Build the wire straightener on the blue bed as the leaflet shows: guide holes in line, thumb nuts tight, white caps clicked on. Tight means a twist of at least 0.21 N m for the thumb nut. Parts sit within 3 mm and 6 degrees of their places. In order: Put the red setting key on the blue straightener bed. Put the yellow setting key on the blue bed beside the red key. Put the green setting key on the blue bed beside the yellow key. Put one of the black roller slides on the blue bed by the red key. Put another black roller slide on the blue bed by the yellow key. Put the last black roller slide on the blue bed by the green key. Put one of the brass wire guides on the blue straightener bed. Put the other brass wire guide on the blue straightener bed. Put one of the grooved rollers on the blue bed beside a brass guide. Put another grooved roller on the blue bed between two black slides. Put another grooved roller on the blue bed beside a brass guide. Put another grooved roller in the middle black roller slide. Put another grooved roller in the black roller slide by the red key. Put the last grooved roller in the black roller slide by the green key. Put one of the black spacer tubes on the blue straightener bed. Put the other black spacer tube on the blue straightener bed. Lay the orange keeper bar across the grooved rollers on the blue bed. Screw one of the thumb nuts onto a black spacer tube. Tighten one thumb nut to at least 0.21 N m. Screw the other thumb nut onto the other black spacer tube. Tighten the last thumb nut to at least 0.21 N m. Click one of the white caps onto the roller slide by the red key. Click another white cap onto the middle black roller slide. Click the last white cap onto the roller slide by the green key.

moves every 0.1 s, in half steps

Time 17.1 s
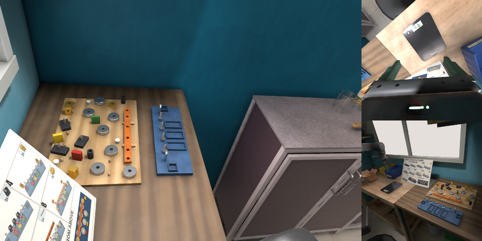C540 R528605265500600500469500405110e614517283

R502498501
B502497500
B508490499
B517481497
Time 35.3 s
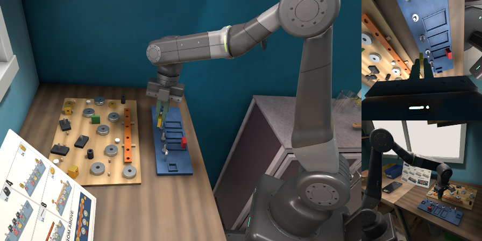C540 R511641416498598479600501491009e569527381

R594530522500464500500
R583534520500468500500
R555534515501480498500
R529528506501490498500
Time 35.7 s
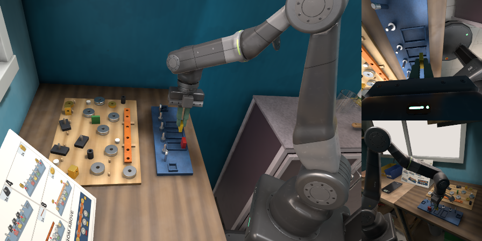C540 R527648420502598479599500513009e573526384

R513516500
R506506500500498500500
hold
hold
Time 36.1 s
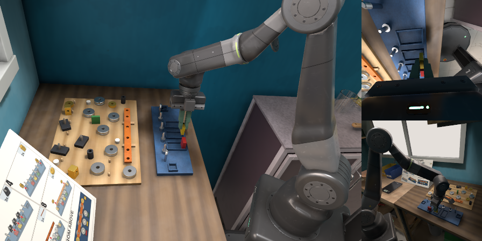C540 R529651421503598479599500515009e572527385

R500504497
R500510494
R501512496
R501510498
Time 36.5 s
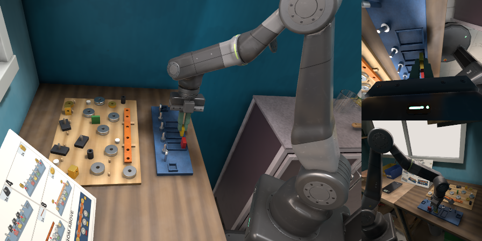C540 R528653420503598479599500515009e571528386

R501510498
R501512498
hold
hold
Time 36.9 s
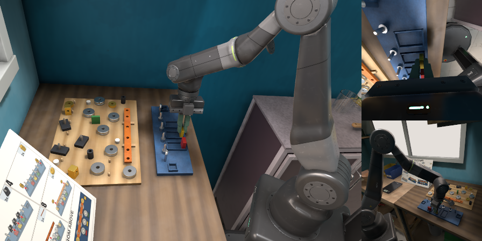C540 R528655420503598479599500515009e569528386

R501500498500500500510
R501500498500500500509
hold
hold
R501496498
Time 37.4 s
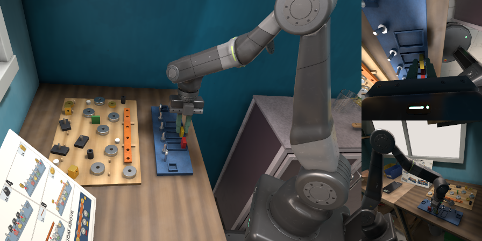C540 R528655420503598479599500515018e569529387

R501480498
R498462499502502501500
R479446500503514500500
R453442500504528501500
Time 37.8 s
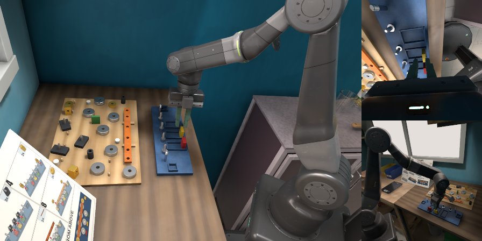C540 R525646420502598480600500508018e572526384

R423456501506542500500
R404474503508554499500
R392488504508560499500
R391492505508560499500
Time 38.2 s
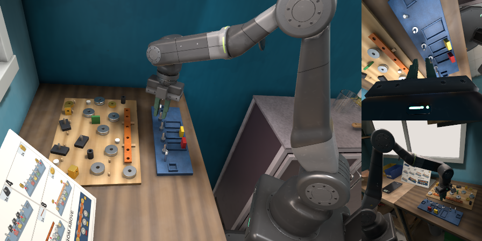C540 R504641421496599487595500469018e567528382

R392498504507560498500
R392500504507560498500
R392504504507560495500
R394506505507560495500
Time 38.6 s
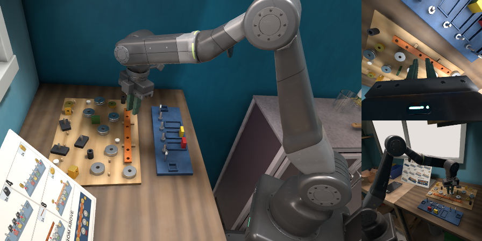C540 R484641422495600493577499436018e554537382

R395512503507560495500
R398514503507560495500
R404522503505558494500
R415526502502552494500
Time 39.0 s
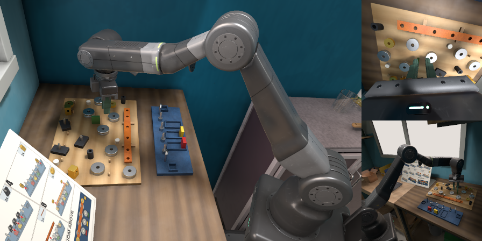C540 R459646424499600499538500407018e538551382

R441528502503536497500
R466524500500520500500
R487512500
R500504500500502500500
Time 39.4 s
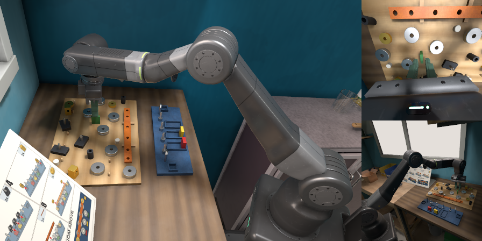C540 R453650424500600499525499403018e530561383

R503498500
hold
R503500500
R503514500
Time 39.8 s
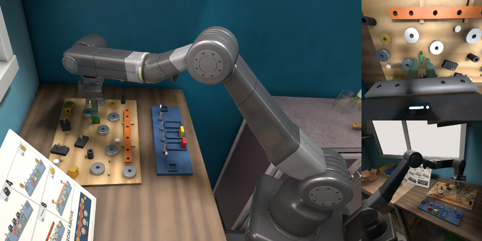C540 R453650424500600500525500403018e530561383

R503526500502498501500
R501530498
R501526498500498500482
hold
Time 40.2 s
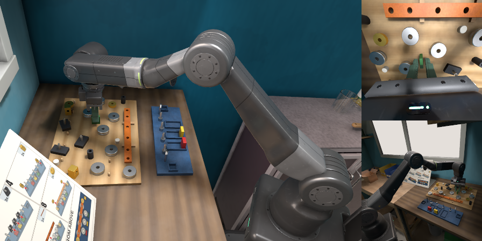C540 R453657424500600500526500403018e529563383

R502504501
hold
hold
hold
R501496498
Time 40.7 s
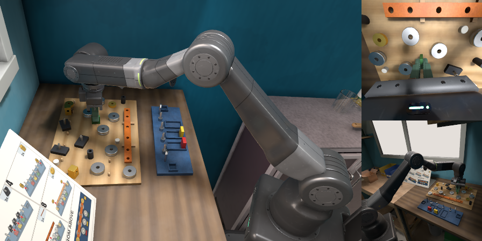C540 R453657424500600500526500403007e529564383

R501478498
R506458500499496502500
R526438503499482502500
R552430507500464500500
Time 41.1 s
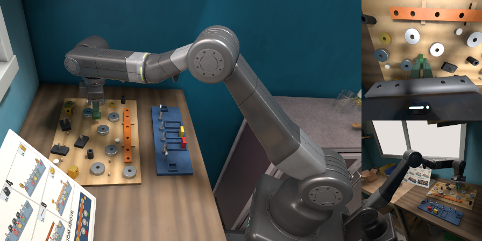C540 R455649424500600500531500405007e532559383

R578436510500452500500
R598456511500446500500
R608474515501444498500
R609482516501442498500
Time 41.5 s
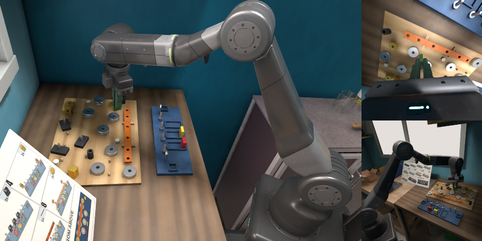C540 R474640427499600500565500424007e546543382

R609490516501442498500
R611496515500442500500
R611502515500444500500
R611508515500444500500
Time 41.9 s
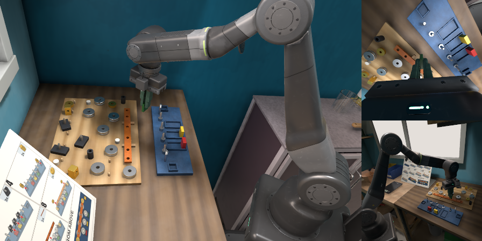C540 R497639430499600500590501457007e561532382

R609516513501442498500
R606522514501442498500
R596530513501446498500
R585538511500452500500
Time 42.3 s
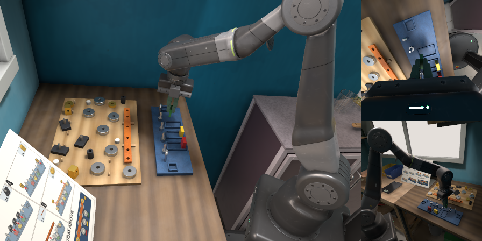C540 R519644433499600500600501497007e571527383

R557538506500466500500
R530532502501480498500
R511520499
R503506500500498500500
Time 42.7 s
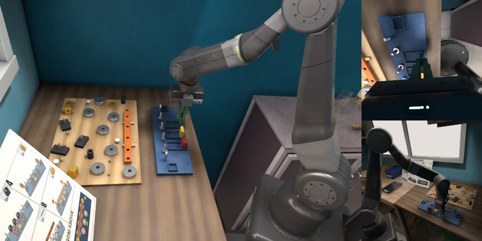C540 R527651434500600500599500515007e572527385

hold
hold
R501504498
R503510497
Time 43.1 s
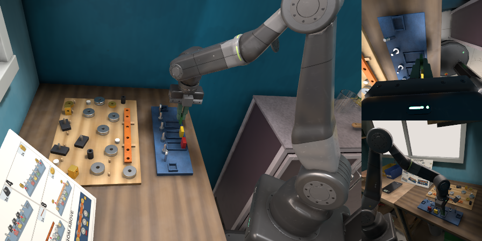C540 R527651434500600500599500515007e571527386

R503514497
R501512498
R501512498
R501510498
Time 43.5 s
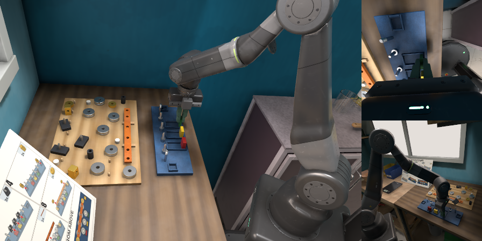C540 R527654434500600500599500515007e570528387

R501506498
hold
hold
R501500498500500500510
R501500498500500500509
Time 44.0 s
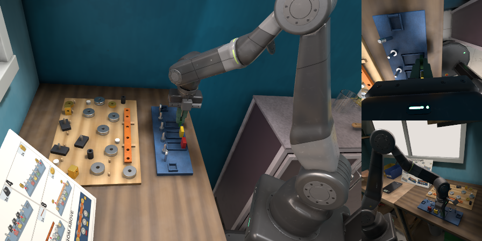C540 R527655434500600500599500515007e569529387

hold
hold
R501488498
R501470498
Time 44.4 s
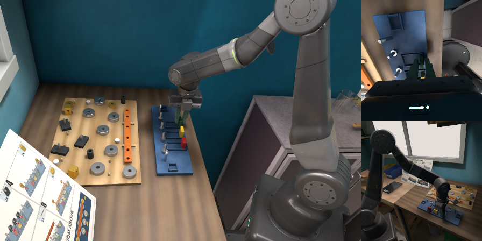C540 R527655434500600500599500515016e570529387

R489454491500504500503
R464446480500508500500
R436450470500514500500
R419464463500518500500
